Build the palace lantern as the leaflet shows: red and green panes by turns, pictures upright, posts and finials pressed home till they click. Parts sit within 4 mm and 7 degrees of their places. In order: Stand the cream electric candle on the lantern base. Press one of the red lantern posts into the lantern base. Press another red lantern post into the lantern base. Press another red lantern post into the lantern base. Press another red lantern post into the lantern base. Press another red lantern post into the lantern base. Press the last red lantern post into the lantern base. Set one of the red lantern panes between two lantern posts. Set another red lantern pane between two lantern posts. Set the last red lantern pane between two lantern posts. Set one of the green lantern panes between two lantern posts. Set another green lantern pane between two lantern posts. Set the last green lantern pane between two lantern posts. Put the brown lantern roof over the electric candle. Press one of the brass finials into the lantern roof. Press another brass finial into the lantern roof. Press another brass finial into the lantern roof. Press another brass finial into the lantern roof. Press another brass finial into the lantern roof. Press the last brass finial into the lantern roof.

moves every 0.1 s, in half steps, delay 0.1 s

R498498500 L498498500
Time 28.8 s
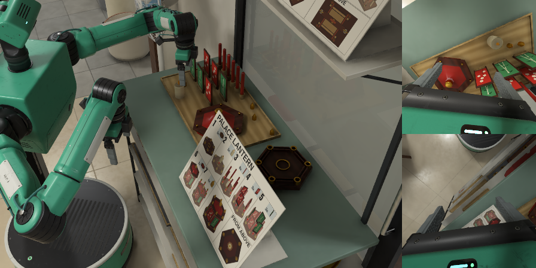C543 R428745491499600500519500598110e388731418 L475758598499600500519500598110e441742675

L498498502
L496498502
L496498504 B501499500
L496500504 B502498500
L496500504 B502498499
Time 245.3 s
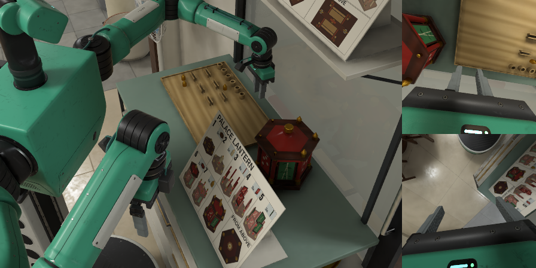C543 R466689392499600500531500595110e417674325 L539757569500600500462500593029e460692618

L463534589
L463536592e446504523
L463534589
L463534589
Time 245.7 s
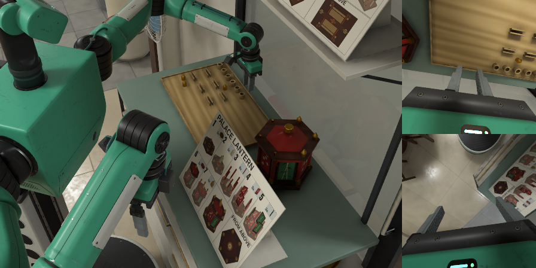C543 R466689393499600500531500595110e417675325 L531765590500600500462500593029e446692625

L462532590
L461534589
L459536588
L459536588
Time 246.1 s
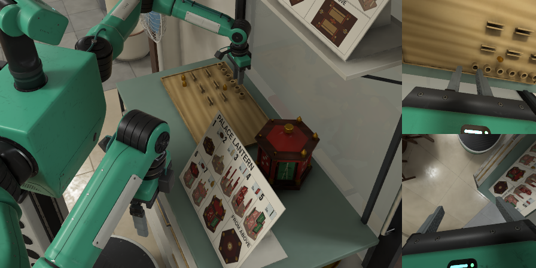C543 R466689393499600500531500595110e418675325 L523773610500600499462500593029e435690628

L458540586
L463546572
L469550553
L483546527
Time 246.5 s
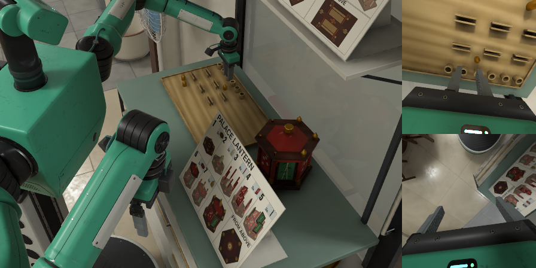C543 R466689393499600500531500595110e418675325 L514783628500600499462501593029e430688630

L495532506
L499516499
hold
L496496499
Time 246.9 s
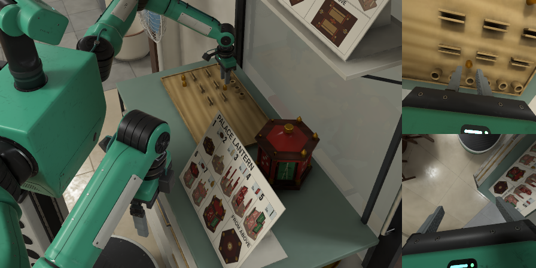C543 R466689392499600500531500595110e417675325 L513791632500600500462500593029e431689629

hold
L499504499
L497524497
L497540497
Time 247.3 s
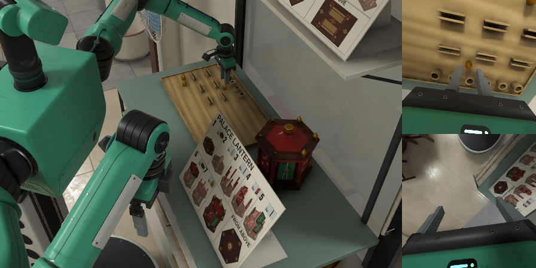C543 R465689393499600500531500595110e418675325 L512791632500600500462500592029e432689629

L497540497
L497532497
L497514500
hold
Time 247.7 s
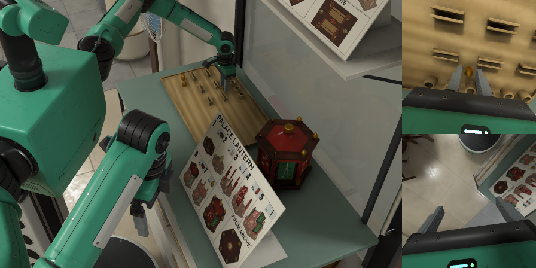C543 R466689393499600500531500595110e418675325 L512800632500600500462500592029e436691628

hold
L497496497500500500471
L499498499
L499498499
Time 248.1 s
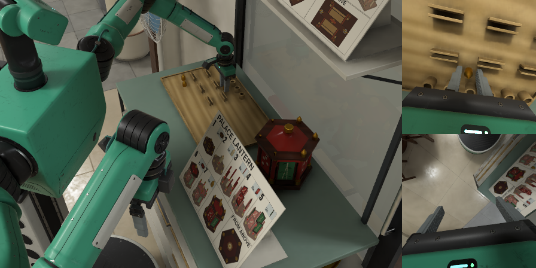C543 R466689392499600500531500595110e417675325 L512800632500600500462500593026e436691628

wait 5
L497498497
hold
hold
L498476496
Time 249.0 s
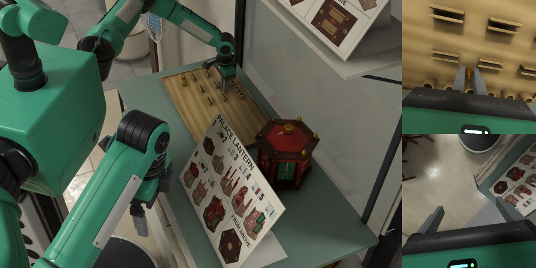C543 R466689393499600500531500595110e418675325 L512800631500600500462500592016e436691628

L500456492
L506440473
L514434447
L522438427
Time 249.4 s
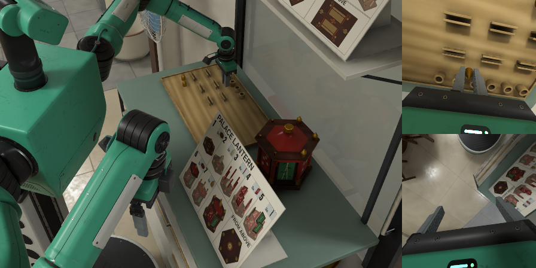C543 R466689393499600500531500595110e417675325 L513791627500600500462500593016e433689629

L527446418
L528452414
L530454410500500500500
L530456410
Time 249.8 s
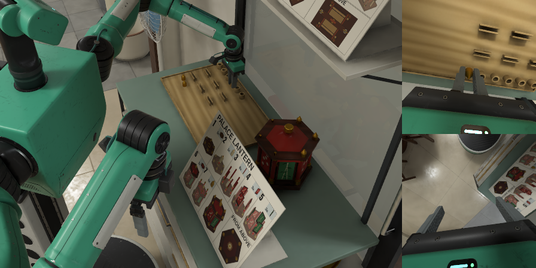C543 R466689392499600500531500595110e418675325 L520780609500600500462500592016e434689629

L528458411
L531458411
L532458410
L531458411
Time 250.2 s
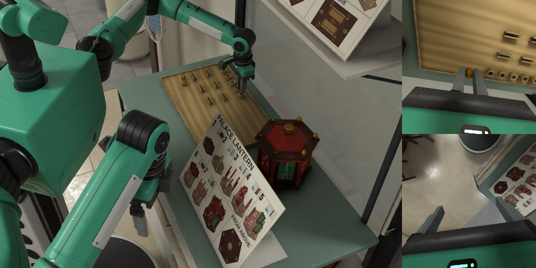C543 R466689392499600500531500595110e418675325 L527771589500600500462500592016e443692626

L531460411
L535462410e565508468
L534464411e568506465
L535464410e571504459
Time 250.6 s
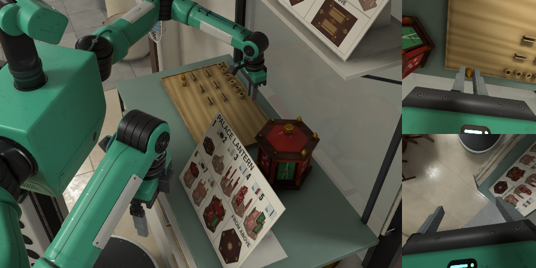C543 R466689393499600500531500595110e417675325 L535762570500600500462500593016e455694621

L535466410
L535468410
L537474411
L531482423
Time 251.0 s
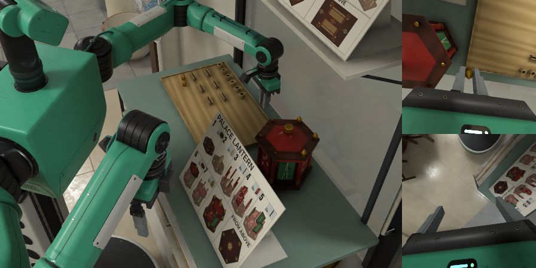C543 R466689392499600500531500595110e418675325 L544756550500600500462500592016e470695611

L525492438
L514506464
L504518487
L497516497
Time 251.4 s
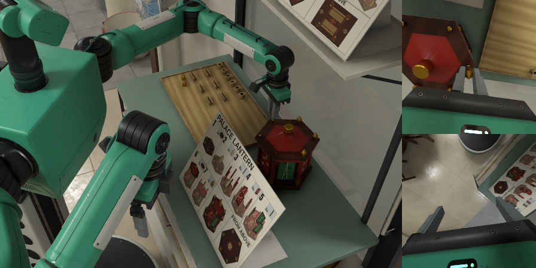C543 R466689392499600500531500595110e418675325 L549756539500600500462499593016e480697603

hold
hold
hold
L497498500
L497502500
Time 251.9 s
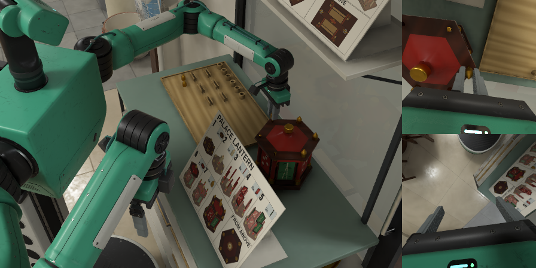C543 R466689392499600500531500595110e417675325 L549758539500600500462500593016e480697602

L497506500
L497508500
L497508500
L499508499
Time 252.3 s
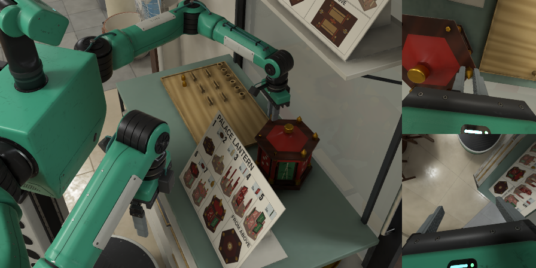C543 R466689392499600500531500595110e418675325 L549759539500600500462500593016e480698602

L499508499
L497508500
L497510500
L497510500
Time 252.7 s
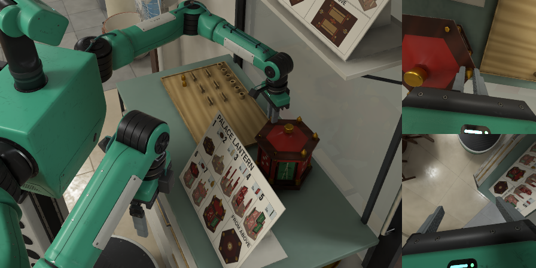C543 R466689392499600500531500595110e418675325 L549761539500600500462500593016e480699602

L497508500
L497512500
L499516501
L499520501
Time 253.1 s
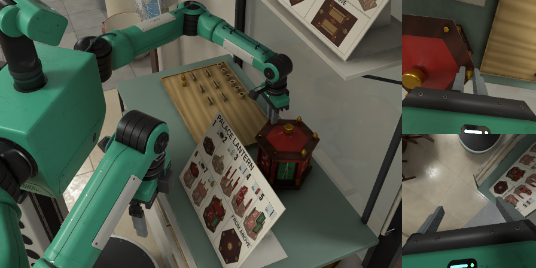C543 R465689392499600500531500595110e418675325 L549763539500600500462500593016e480699602

L499500501500500500500
hold
hold
hold
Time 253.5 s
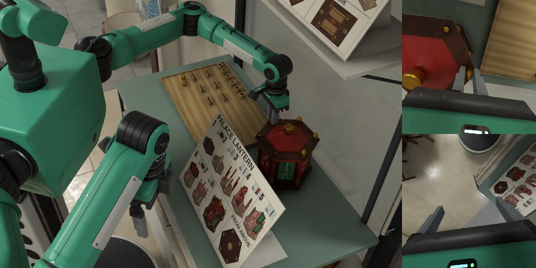C543 R466689392499600500531500595110e418675325 L549763539500600500462500593016e480699602

hold
hold
L497498500500500500510
hold
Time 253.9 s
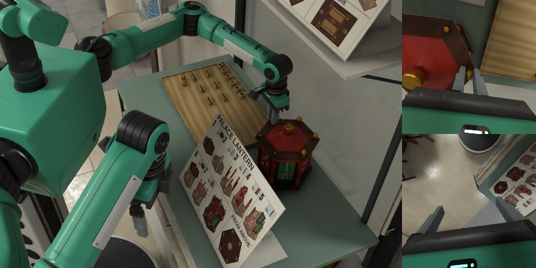C543 R466689392499600500531500595110e418675325 L549763539500600500462500593016e480699602

hold
hold
L496492499
L497474500
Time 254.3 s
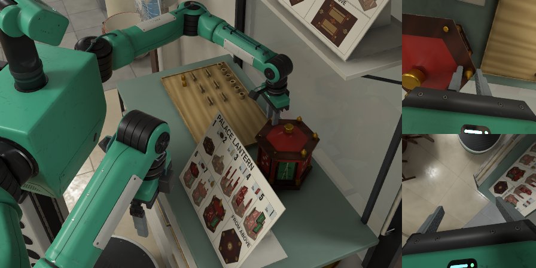C543 R466689392499600500531500595110e418675325 L549763539500600500462500593026e480699602

L496452502500498500500
L485436510500496500500
L470434526500496500500
L449456551500492500500
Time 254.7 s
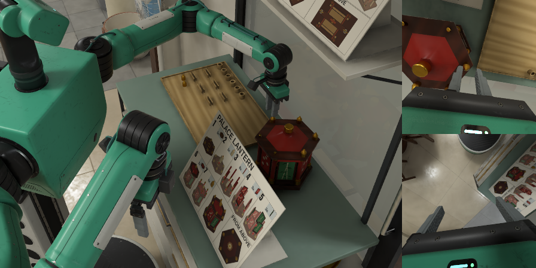C543 R466689392499600500531500595110e418675325 L547752541500600500460500592026e479697604

L433480572500490500500
L428502580500488500500
L429514582501488501500
L433522580500488503500
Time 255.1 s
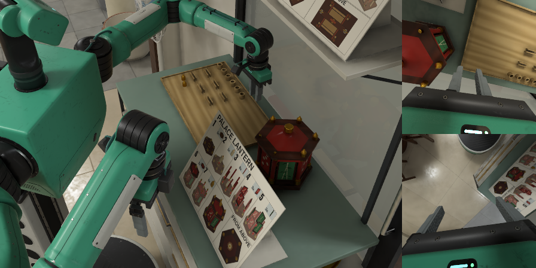C543 R465689393499600500531500595110e417675325 L533749557501600500453500588026e464694616

L435528579499490501503
L435530579500490500500
L432530582500488500500
L435530579500488500500
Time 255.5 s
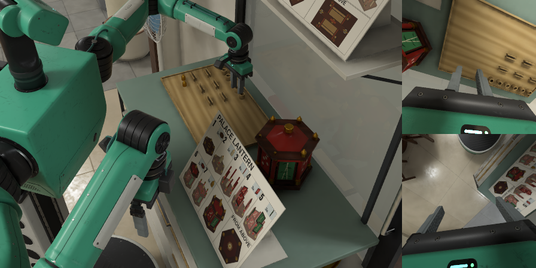C543 R466689392499600500531500595110e418675325 L519756574500600500446500584029e444692626

L435530581501488501500
L438530581501488501500e421490517
L438530581500488500500
L436530580500490500500
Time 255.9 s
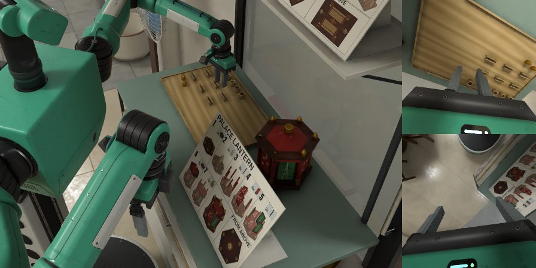C543 R466689392499600500531500595110e418675325 L505763593500600500438500579029e425687630

L433530580500490500500
L435530581500488500500
L435530581500488500500e433486498
L438530578500488500500e440492496
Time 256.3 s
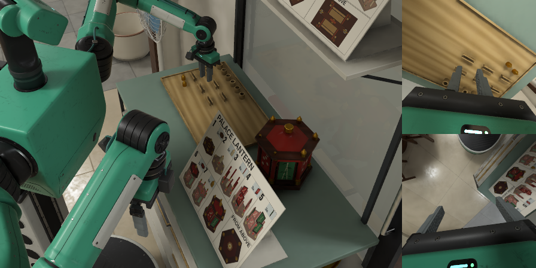C543 R466689393499600500531500595110e418675325 L491770611500600500432500573029e408683631

L436534580500488500500e447490495
L436536577503490500500e454490493
L436538577503490500500e462494494
L441544568500488500500e472500495
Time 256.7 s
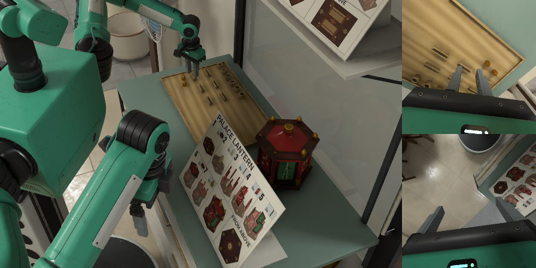C543 R466689393499600500531500595110e418675325 L477779628500600500426500567029e396681630

L452548557500490500500e487504499
L473546532
L489536512
L494520500
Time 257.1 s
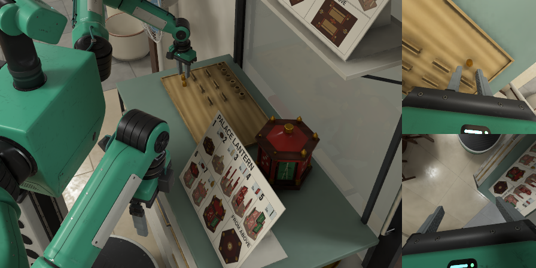C543 R466689393499600500531500595110e418675325 L469789638500600500423500563029e392681630

L497502497500498500500
hold
hold
L500510500
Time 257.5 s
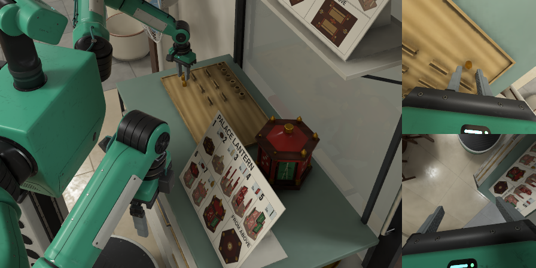C543 R466689392499600500531500595110e418675325 L469790638500600500422500563029e393682630

L501524501
L501532499
L499536499
L499532499
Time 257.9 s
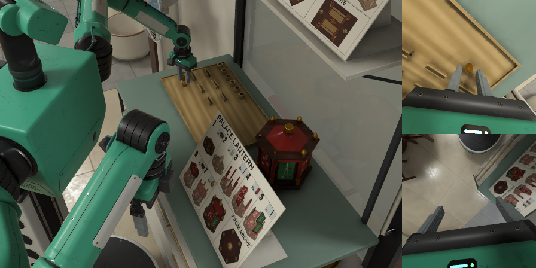C543 R466689393499600500531500595110e418675325 L470796638500600500422500563029e396683631

L499520499
L499508499e504508501
hold
hold
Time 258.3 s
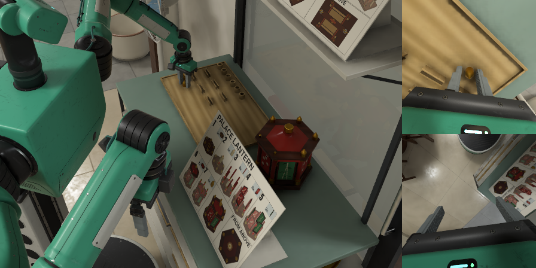C543 R466689393499600500531500595110e417675325 L470801638500600500422500563029e399685631

L497498500500500500470
hold
hold
hold
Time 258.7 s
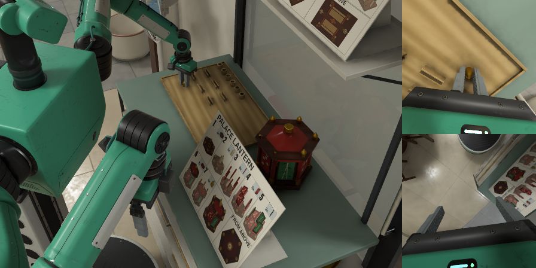C543 R466689392499600500531500595110e417675325 L470801639500600500422500563016e399685631

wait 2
L498476496
L502454489
L514444467501498499500
L529444442
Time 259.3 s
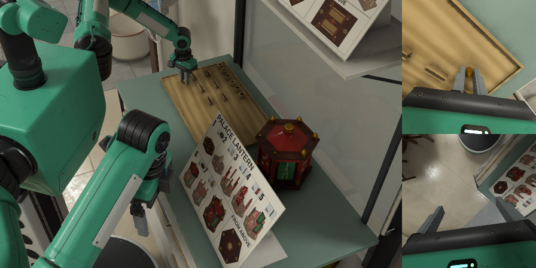C543 R466689393499600500531500595110e417675325 L470796638500600500422500563016e397683631

L541446424500496500500e513500501
L547452415499494501500e524508503
L549456412e534506505
L549458412500496500500e545508504
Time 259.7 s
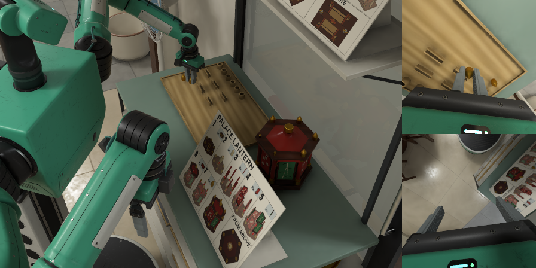C543 R466689392499600500531500595110e418675325 L479785622500600500420500560016e399683631

L548460411500494500500e548514504
L551458411e555514502
L549460412499496499500
L549460409500494500500
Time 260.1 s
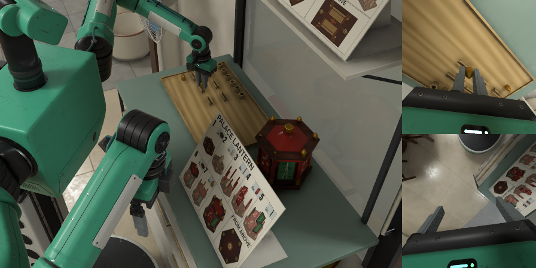C543 R466689392499600500531500595110e418675325 L490776604500600500418500557016e409685632

L551460411
L551464411500496500500
L549464409499494499500
L549464409
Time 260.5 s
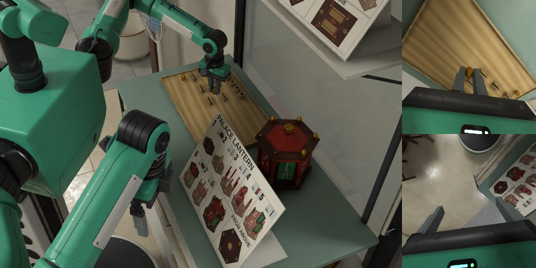C543 R466689392499600500531500595110e418676326 L502768584500600501416499554016e425689630

L549466409500496500500
L551466408500494500500
L549468409e596508461
L548472408499496499500e596504456
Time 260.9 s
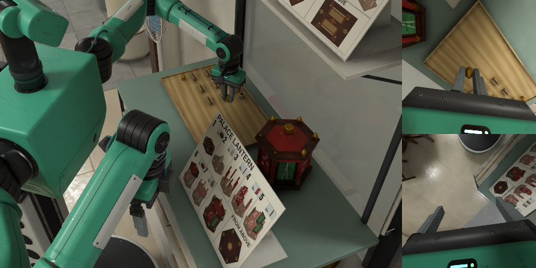C543 R466689392499600500531500595110e418676326 L514761564500600500414500551016e445693625

L549474406499494499500e597504449
L548476405
L549478404500496500500
L548482402500494500500
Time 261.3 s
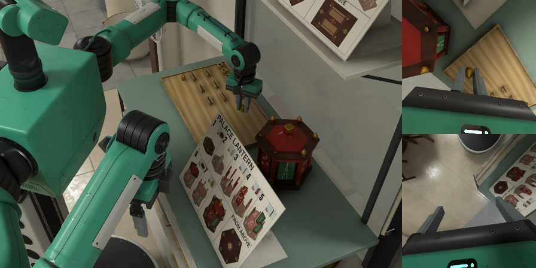C543 R466689392499600500531500595110e418675325 L526755544500600500412500548016e466694615

L548486402
L548490402500496497500
L545496402500496497500e572500417
L542500405499496499500e566500414
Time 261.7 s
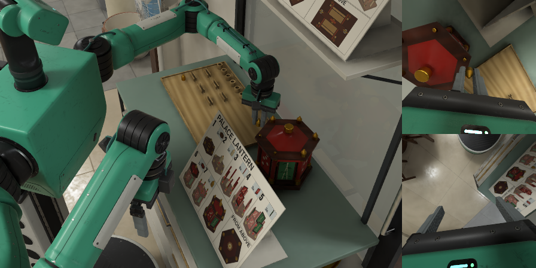C543 R466689392499600500531500595110e418675325 L537753522500600500411499545016e484696598

L538506412499496499500e558502417
L530512430499496499500
L518516457
L505524486
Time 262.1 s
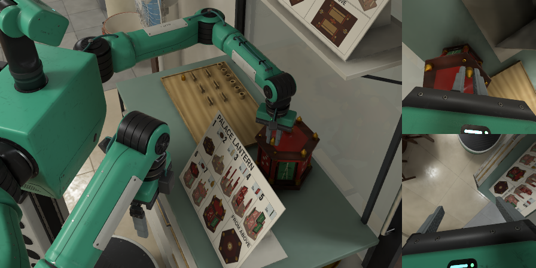C543 R466689392499600500531500595110e418675325 L546754503500600500409500542016e496696582

L499516499
L497504503500500500500
hold
hold
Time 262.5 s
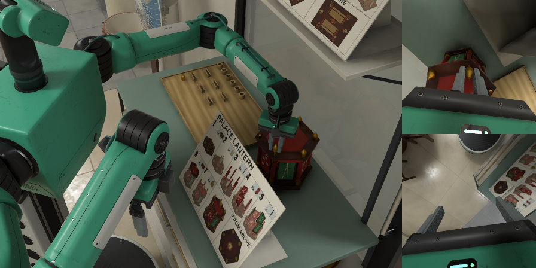C543 R465689392499600500531500595110e417675325 L547758501500600500409500542016e497697580

hold
hold
hold
L497498503
hold
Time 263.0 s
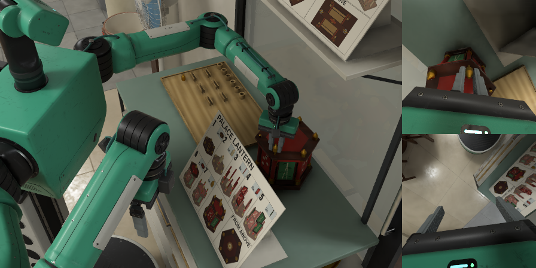C543 R466689392499600500531500595110e417675325 L547758501500600500409500542016e497697580

hold
hold
L497500500
L497502500
L496506499
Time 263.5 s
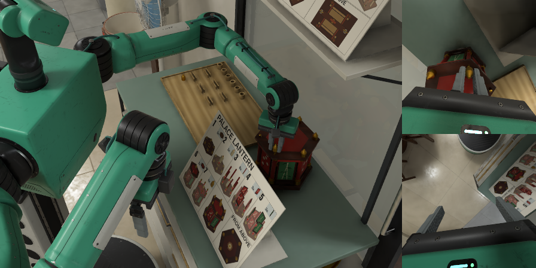C543 R466689392499600500531500595110e418675325 L547758501500600500409500542016e497698580

L497508497
L499508499
L499508501
L497508500
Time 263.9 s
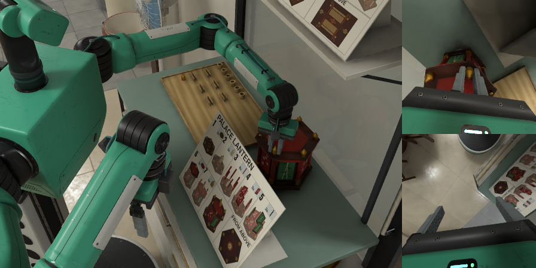C543 R466689392499600500531500595110e418675325 L547760501500600500409500542016e497698580

L497510500
L497514500
L497514500
L497508500
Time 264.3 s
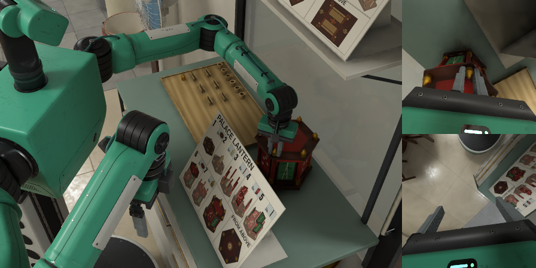C543 R466689392499600500531500595110e417675325 L547763501500600500409500542016e497700580

L496512502
L499518501
L497520500
L499500501
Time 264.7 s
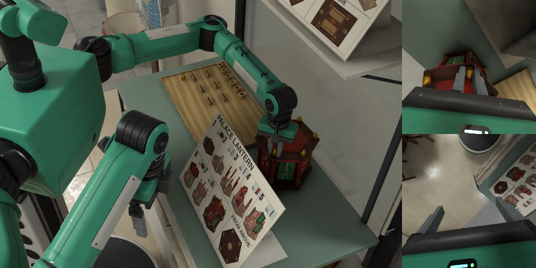C543 R465689392499600500531500595110e418675325 L547763501501600500409501542016e497700580

L499498501
hold
hold
hold
